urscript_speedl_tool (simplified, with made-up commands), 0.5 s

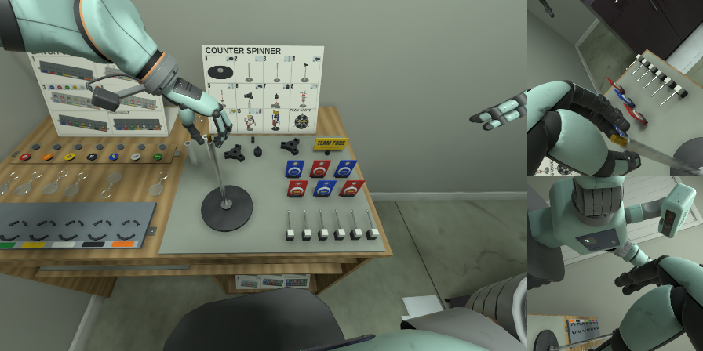R 352 201 271, -60 80 3, -60 -43 -68, 81, tips 13 -10 103, 18 89 104, 3 90 105. L -100 273 295, 0 100 0, -100 0 -2, 21, tips 12 -23 105, 20 -56 106, 5 -56 105. Base. Head -10 48. Camera 552, 1 79 61, 100 -1 0

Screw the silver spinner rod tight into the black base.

right: speedl(in_tool([0.000, 0.000, 0.000, 0.00, 0.00, 0.00]), a=5)
right: rq_move(0)
right: set_thumb([0.000, 0.000, 0.000])
right: set_index([0.000, 0.000, 0.000])
right: set_middle([0.000, 0.000, 0.000])
left: speedl(in_tool([0.000, 0.000, 0.016, 0.00, 0.00, 0.00]), a=5)
left: rq_move(213)
left: set_thumb([0.002, -0.015, 0.002])
left: set_index([0.000, 0.013, 0.001])
left: set_middle([0.000, 0.008, 0.002])
set_base([0.000, 0.000, 0.000])
set_head([0.00, 0.00])
